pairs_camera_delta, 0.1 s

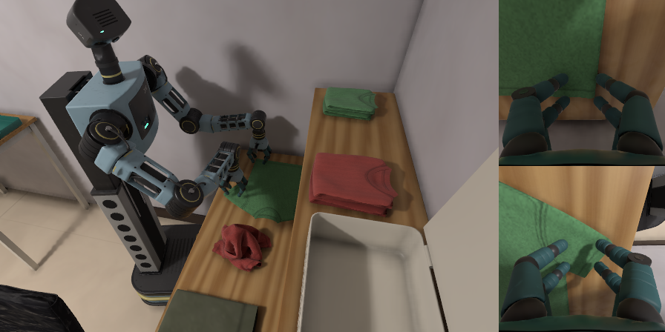R -65 105 1208, 4 74 68, -97 -14 21, 36, tips 19 -26 131, 19 26 131, -19 26 131, -19 -26 131. L 49 -35 1352, 4 74 67, -97 -14 21, 35, tips 19 26 131, 19 -26 131, -19 -26 131, -19 26 131. Base. Camera 921, -5 -74 -67

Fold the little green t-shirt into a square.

R: position x=+1 y=+1 z=+1 thumb thumb_x=+0 thumb_y=+0 thumb_z=+0 index index_x=+0 index_y=+0 index_z=+0 middle middle_x=+0 middle_y=+0 middle_z=+0 ring ring_x=+0 ring_y=+0 ring_z=+0 | L: position x=+0 y=+1 z=+1 grip=+1 thumb thumb_x=+0 thumb_y=+0 thumb_z=+0 index index_x=+0 index_y=+0 index_z=+0 middle middle_x=+0 middle_y=-1 middle_z=+0 ring ring_x=+0 ring_y=+0 ring_z=+0
